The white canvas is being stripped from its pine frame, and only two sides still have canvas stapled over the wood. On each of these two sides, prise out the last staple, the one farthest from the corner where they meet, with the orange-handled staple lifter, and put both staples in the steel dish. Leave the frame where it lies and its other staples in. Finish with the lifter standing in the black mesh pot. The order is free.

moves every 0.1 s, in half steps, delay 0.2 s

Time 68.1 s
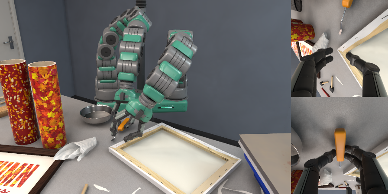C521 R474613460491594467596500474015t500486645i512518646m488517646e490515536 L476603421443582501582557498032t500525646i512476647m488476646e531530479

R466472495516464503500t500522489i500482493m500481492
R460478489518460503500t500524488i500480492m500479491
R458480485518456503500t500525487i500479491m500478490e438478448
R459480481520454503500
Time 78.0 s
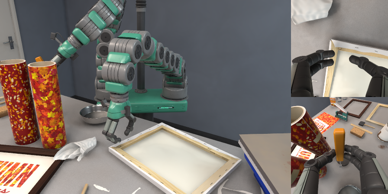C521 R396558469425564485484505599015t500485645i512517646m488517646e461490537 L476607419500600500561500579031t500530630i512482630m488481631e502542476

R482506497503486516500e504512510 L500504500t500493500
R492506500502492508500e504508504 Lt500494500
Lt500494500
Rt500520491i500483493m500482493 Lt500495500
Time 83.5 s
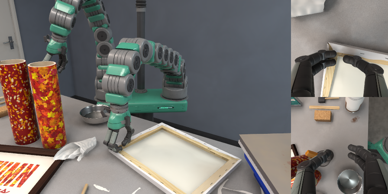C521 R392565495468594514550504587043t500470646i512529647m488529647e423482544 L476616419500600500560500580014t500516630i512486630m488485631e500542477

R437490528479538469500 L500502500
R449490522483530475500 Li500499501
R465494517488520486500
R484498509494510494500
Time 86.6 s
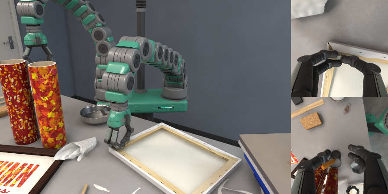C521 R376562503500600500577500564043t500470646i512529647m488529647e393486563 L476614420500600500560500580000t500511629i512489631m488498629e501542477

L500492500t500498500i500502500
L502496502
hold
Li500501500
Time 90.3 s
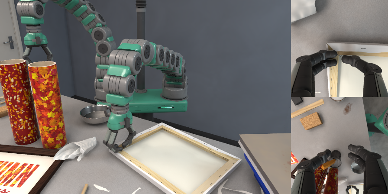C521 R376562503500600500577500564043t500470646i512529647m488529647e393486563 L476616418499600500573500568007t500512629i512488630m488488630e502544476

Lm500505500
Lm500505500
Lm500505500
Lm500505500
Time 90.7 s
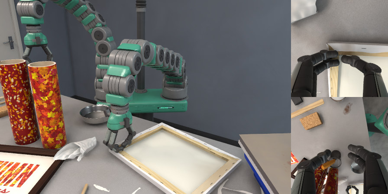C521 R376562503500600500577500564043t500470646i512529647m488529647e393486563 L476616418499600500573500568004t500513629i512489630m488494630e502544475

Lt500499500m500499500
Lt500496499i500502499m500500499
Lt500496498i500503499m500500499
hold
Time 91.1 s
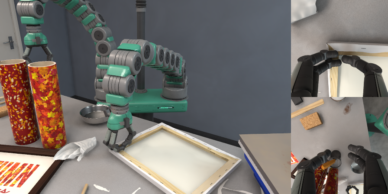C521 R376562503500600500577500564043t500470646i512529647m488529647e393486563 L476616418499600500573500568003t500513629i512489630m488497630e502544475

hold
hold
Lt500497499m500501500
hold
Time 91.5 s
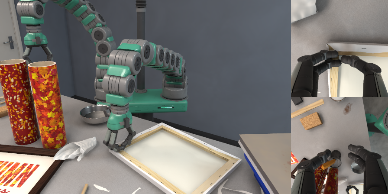C521 R376562503500600500577500564043t500470646i512529647m488529647e393486563 L476616418499600500573500568001t500512629i512489630m488498629e502544475

hold
L500498500
L500494500
L500488500
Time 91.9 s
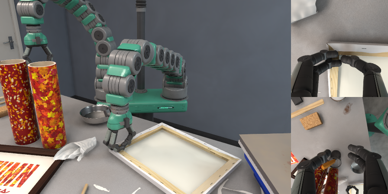C521 R376562503500600500577500564043t500470646i512529647m488529647e393486563 L476616418499600500573500568000t500511629i512489630m488498629e502544475

L500484500
L500484500
L500484502
L500486500
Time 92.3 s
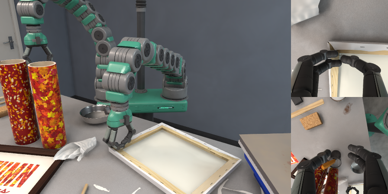C521 R376562503500600500577500564043t500470646i512529647m488529647e393486563 L476613418499600500573501568000t500511629i512489631m488498629e502544475

L500488498e492498500
hold
L500498500
L500500500500500498500
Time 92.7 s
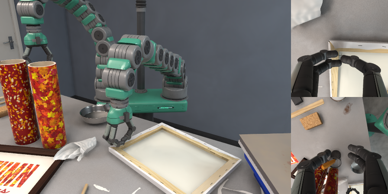C521 R376562503500600500577500564043t500470646i512529647m488529647e393486563 L476611418499600500573500568000t500511629i512489631m488498629e501544475

hold
L500500500
L500500502
L496496510496500502500
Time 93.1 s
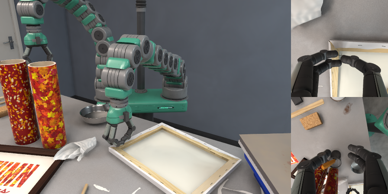C521 R376562503500600500577500564043t500470646i512529647m488529647e393486563 L476611418500600500573500568000t500511629i512489631m488498629e500544475

L489490522492500504500
L485480534488500506500
L481478539488500508500
L479476543486500508500
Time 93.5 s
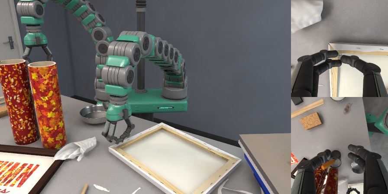C521 R376562503500600500577500564043t500470646i512529647m488529647e393486563 L474609421499600496573504568000t500511629i512489631m488498629e501537479

L476474549484500509500
L474470555482500509500
L470472563484500507500
L464476573488500508500
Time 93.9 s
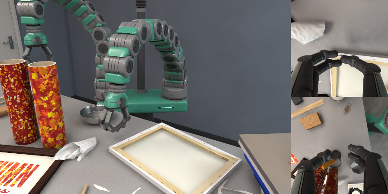C521 R376562503500600500577500564043t500470646i512529647m488529647e393486563 L469604430492598485572516567000t500511629i512489631m488498629e500521495

L457480581494502506500
L453486584500502504500
L453494586506500502500
L453494586506500502500
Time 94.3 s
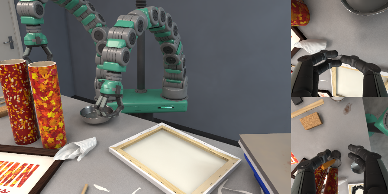C521 R376562503500600500577500564043t500470646i512529647m488529647e393486563 L461599446487596476572526565000t500511629i512489631m488498629e497509514

L453496582508500500500
L455506581510500496500
L457514575514502494500
L460520569516500491500
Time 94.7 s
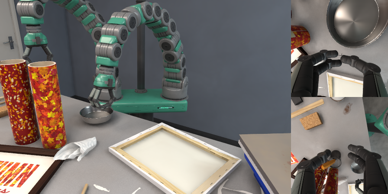C521 R376562503500600500577500564043t500470646i512529647m488529647e393486563 L451598465487597481571523566000t500511629i512489631m488499629e491505527

L466528559518500489500
L474538545516500489500
L483546529514500490500
L489548516512500492500
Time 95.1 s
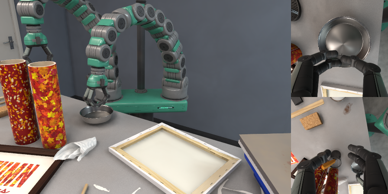C521 R376562503500600500577500564043t500470646i512529647m488529647e393485563 L443603479494599491573511568000t500511629i512489631m488499629e482507532

L494542506510500494500
L496534502506500496500
L498526500
L500516500
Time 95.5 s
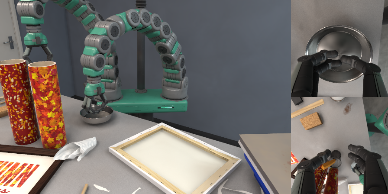C521 R376562503500600500577500564043t500470646i512529647m488529647e393486563 L441613483499600499573501568000t500511629i512489631m488499629e476513528

L500508500
hold
hold
hold
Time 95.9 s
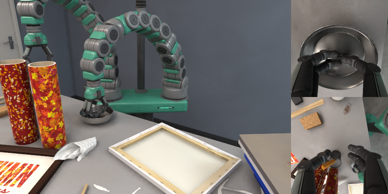C521 R376562503500600500577500564043t500470646i512529647m488529647e393486563 L441616483500600500573500568000t500511629i512489631m488499629e475516527

Lt500498499i500502499
Lt500500501i500501500
Lt500501500i500499500m500499500
Lt500502500i500498500m500498500
Lt500503499i500497500m500497500
Lt500505500i500495500m500488501
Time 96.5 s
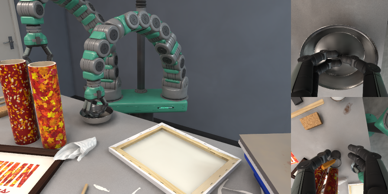C521 R376562503500600500577500564043t500470646i512529647m488529647e393486563 L441616483500600500573500568001t500511630i512489631m488498629e475516527

Li500497500
Lt500502500i500499500m500490501
hold
hold
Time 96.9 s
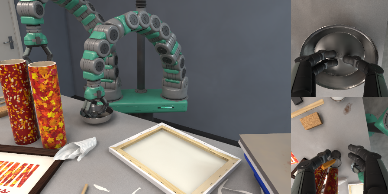C521 R376562503500600500577500564043t500470646i512529647m488529647e393486563 L441616483500600500573500568013t500516629i512485631m488488630e475516527

hold
hold
L500490500
L502476500
L504460498500502500500
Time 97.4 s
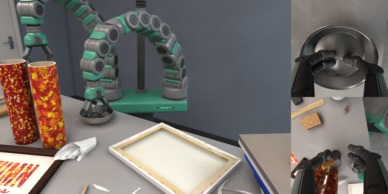C521 R376562503500600500577500564043t500470646i512529647m488529647e393486563 L441616483500600500573500568014t500516629i512485631m488485631e475516527

L510448494498504500500
L531448485492510502500
L551452474486516506500
L569458462482522509500e561458528
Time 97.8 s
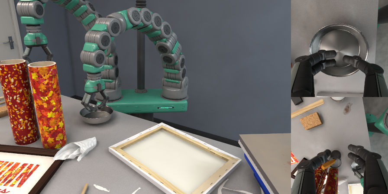C521 R376562503500600500577500564043t500470646i512529647m488529647e393486563 L443607482499600498575502566014t500516629i512485631m488485631e477512529

L584466455478528509500
L594474451478528507500
L594480447480530503500
L598490443484528497500
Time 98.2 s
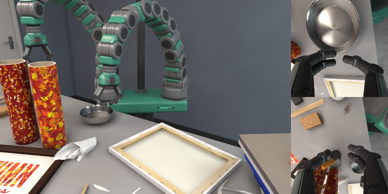C521 R376562503500600500577500564043t500470646i512529647m488529647e393486563 L458598473491598485585516551014t500516629i512485631m488485631e490503533

L598496443488528492500
L600502441492528488500
L602504441492528488500
L600504441492526488500
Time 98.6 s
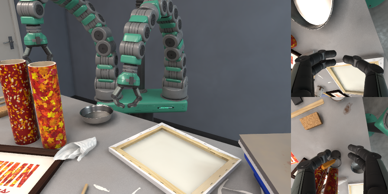C521 R376562503500600500577500564043t500470646i512529647m488529647e393486563 L479596460489597477594518530014t500516629i512485631m488485631e508499529

L600504441492526486500
L602504441492526486500
L600504441494526486500
L600504441494526486500
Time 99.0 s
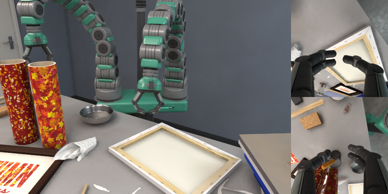C521 R376562503500600500577500564043t500470646i512529647m488529647e393486563 L501597448492596475599510509014t500516629i512485631m488485631e522500520

L598506441496526488500
L594512445502524490500
L588516447508522490500
L584520449512522490500
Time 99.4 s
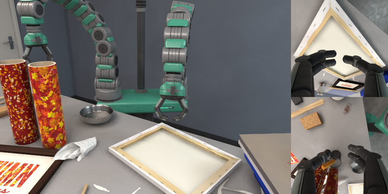C521 R376562503500600500577500564043t500470646i512529647m488529647e393486563 L523599435495596474599502489014t500516629i512485631m488485631e536504511

L580524451518520491500
L578524453520518493500
L570526456520516493500
L557526464516512495500
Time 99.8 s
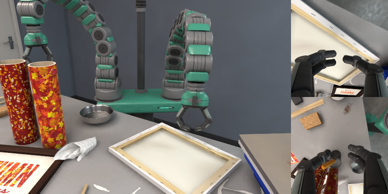C521 R376562503500600500577500564043t500470646i512529647m488529647e393486563 L541603425498599486596499473014t500516629i512485631m488485631e546513497

L541524471514508496500
L525518483510504498500
L510514492506502498500
L502502496502500498500
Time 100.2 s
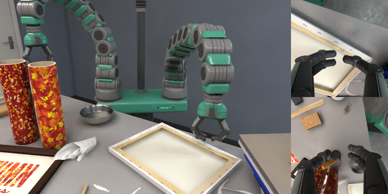C521 R376562503500600500577500564043t500470646i512529647m488529647e393486563 L553608418499600498594500466014t500516629i512485631m488485631e548526482

hold
L500502500
hold
hold
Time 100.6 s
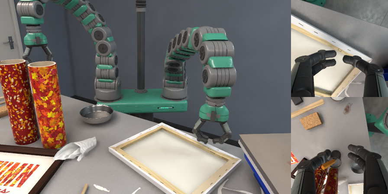C521 R376562503500600500577500564043t500470646i512529647m488529647e393486563 L554609417500600500594500465014t500516629i512485631m488485631e548529479

hold
L500504500
L498508500500502500500
L498514498500504500500
L500518498500506500500
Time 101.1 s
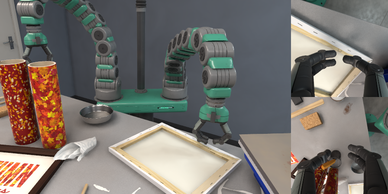C521 R376562503500600500577500564043t500470646i512529647m488529647e393486563 L554610417500600500594500465014t500516629i512485631m488485631e548529479

L500520498500506500500
L500518498
L500514496498502500500
L500510498
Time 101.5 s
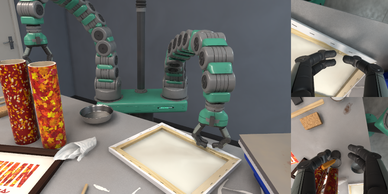C521 R376562503500600500577500564043t500470646i512529647m488529647e393486563 L554613417500600501592500462014t500516629i512485631m488485631e548531478

L500508500
L500508502
L500506502
L500504500
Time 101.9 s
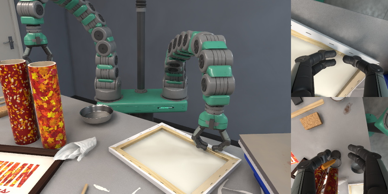C521 R376562503500600500577500564043t500470646i512529647m488529647e393486563 L554616416500600500592500461014t500516629i512485631m488485631e548532478

hold
hold
L500502502
L500502504
hold
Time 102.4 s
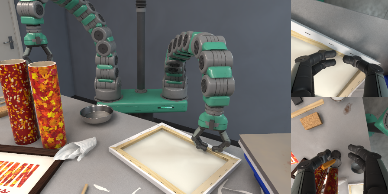C521 R376562503500600500577500564043t500470646i512529647m488529647e393486563 L554616416500600500592500461014t500516629i512485631m488485631e548532478

Li500499500
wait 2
Lt500495501i500504501m500505500
L500500500
Li500505500m500505500
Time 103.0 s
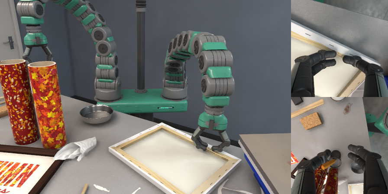C521 R376562503500600500577500564043t500470646i512529647m488529647e393486563 L554616417500600500592500461014t500516629i512485630m488485631e548532478

Lt500496500i500505500m500505500
Lt500496500i500505500m500505500
Lt500501500i500501500m500505500
Li500500499m500505500
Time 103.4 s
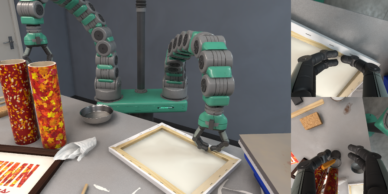C521 R376562503500600500577500564043t500470646i512529647m488529647e393486563 L554616417500600500592500461004t500511630i512489631m488491631e548532478

Lm500505500
Lm500505500
Lt500498499i500502499m500500499
Lt500496498i500504499m500501498
